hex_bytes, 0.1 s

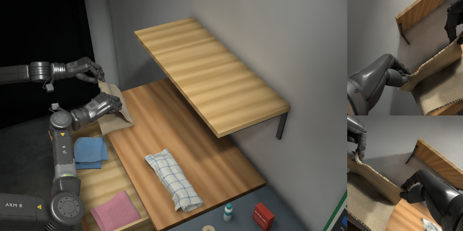R -207 894 1011, 55 69 47, 52 -72 45, 0, tips 15 36 125, 24 51 126, 7 51 126, -10 43 56, -22 42 51. L -285 896 1181, 70 69 16, -68 72 -16, 0, tips 16 -37 125, 24 -51 126, 2 -48 126, -10 -43 56, -22 -42 51. Base. Camera 1771, 0 68 73, 100 1 0

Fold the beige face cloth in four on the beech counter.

80C7B67E97D8814813FFF8008008008008008008008008008008008008008008008108507EF822803801FFF800800800800800800800800800800800800800800800800800800
